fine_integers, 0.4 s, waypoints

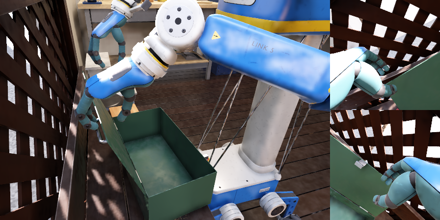R 500 -47 425, -7 9 -99, 99 16 -5, 40, tips 15 19 124, 21 74 125, 4 74 125. L 526 228 398, 13 -24 -96, -98 -16 -9, 39, tips 15 -20 124, 21 -74 126, 4 -74 125. Camera 518 596 628, -25 -82 -51, -96 27 2
49971,-4651,42499,-19651,-23061,-400,3995,1470,1928,12411,2111,7424,12529,413,7422,12494,52639,22762,39819,22817,-19679,3894,3928,1532,-2005,12407,2099,-7439,12561,426,-7427,12489

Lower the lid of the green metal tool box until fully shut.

49970,-4650,42543,-19651,-23064,-402,2697,1474,2531,12413,2109,6760,12531,415,6855,12496,52304,22931,34500,22816,-19671,3879,2097,1543,-2971,12482,2097,-6356,12565,428,-6504,12569
